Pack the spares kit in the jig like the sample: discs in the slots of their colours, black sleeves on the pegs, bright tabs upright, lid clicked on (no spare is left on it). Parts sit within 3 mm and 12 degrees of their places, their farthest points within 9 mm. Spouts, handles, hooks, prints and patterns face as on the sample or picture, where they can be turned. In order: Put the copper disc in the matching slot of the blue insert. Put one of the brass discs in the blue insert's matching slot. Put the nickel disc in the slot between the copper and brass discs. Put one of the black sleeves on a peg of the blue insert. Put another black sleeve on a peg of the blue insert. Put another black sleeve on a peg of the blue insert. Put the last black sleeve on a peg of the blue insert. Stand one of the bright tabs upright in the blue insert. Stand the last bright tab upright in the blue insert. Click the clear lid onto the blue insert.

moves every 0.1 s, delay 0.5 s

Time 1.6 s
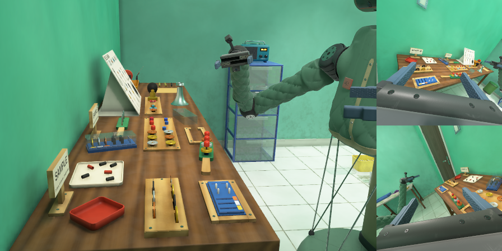C516 R541531571478507403405520523110e587604717 L575531406412507547546487588110e695624414

hold
L493502501497502498460
L484506501493505496460
L469513501488510493460
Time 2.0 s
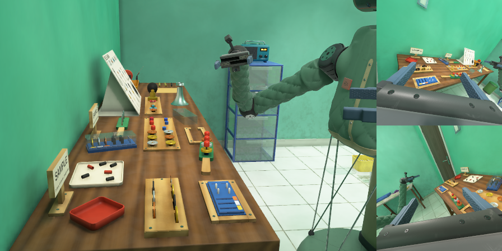C516 R542531570478507403405519523110e587604717 L575531406412507547546487588110e695624414

L456519500484513491460
L448523500481515489460
L447523500480516488460e471440461
L453521500481514489500
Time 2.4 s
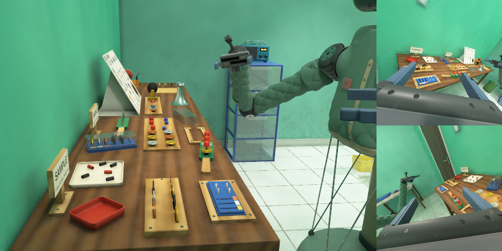C516 R541531570478507403405519523110e587604717 L573532405413510549548488587103e694623413

L460517500484512491500
L465515500486511492500e477446476
L468514500487510493500e475452481
L472513499488508494500e467470491
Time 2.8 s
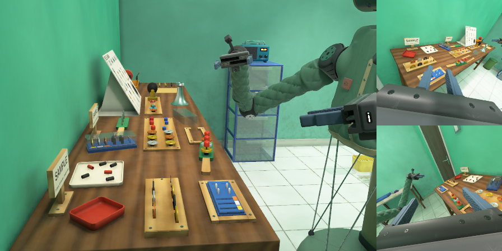C516 R541531570478507403405520523110e587604717 L554541405427533559563500578021e688607400

L472513500489508494500
L471511501489508494500
L468513501487509493500
L467514501486510493500
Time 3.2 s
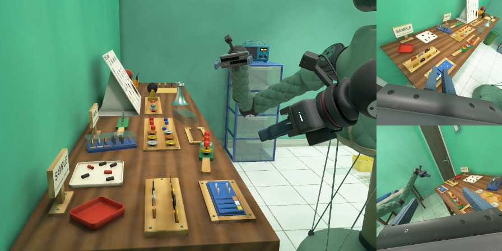C516 R541531570478507403405520523110e587604717 L537549405443555562576507564013e677585388

L464515501486511493500
L459517501484512491500
L455519501483513490500
L451521501481515489500
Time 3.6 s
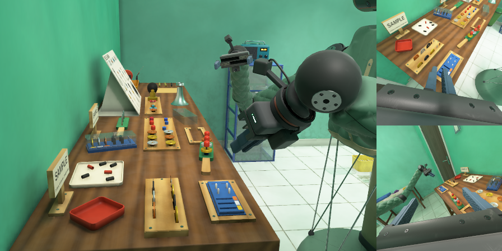C516 R541531570478507403405520523110e587604717 L525555405456569558584509553013e662576387

L449522500480515489500
L455524502482513491500
L467527504486510493500e459478520
L483523503492506497500e481483508
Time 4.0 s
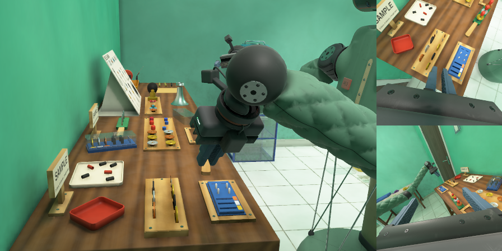C516 R541531570478507403405519523110e587604717 L509562405474584548593508536013e640572392

L494514502e493490502
L500507502e497497501
Le495500503
hold
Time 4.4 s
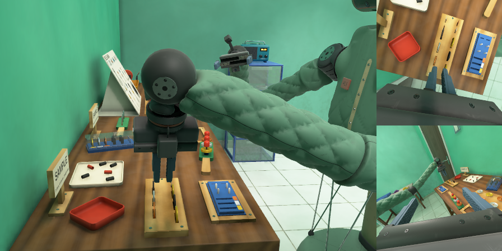C516 R541531570478507403405520523110e587604717 L490573405495596529599501515013e613563403

hold
hold
L501498501
hold
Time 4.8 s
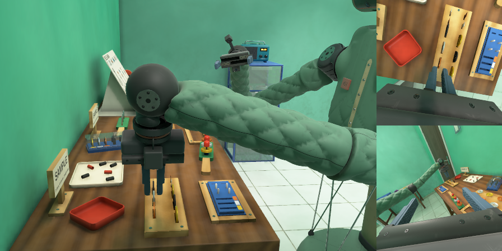C516 R542531570478507403405519523110e587604717 L487579406497597524599500512013e610558404

L502496502
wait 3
L501504503499500499500
L501511505
L501519507
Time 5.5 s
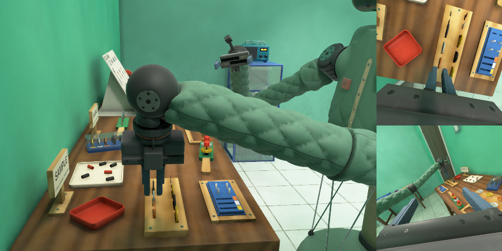C516 R541531570478507403405519523110e587604717 L487579406497597524599500512013e610559403

L500523506500499500500
L500519506
L501512504
L501503503
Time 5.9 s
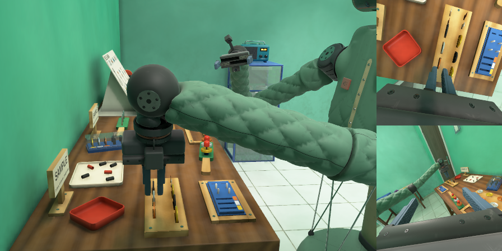C516 R541531570478507403405519523110e587604717 L487580407498597524599500512013e610559403

hold
hold
hold
L501498501500500500487
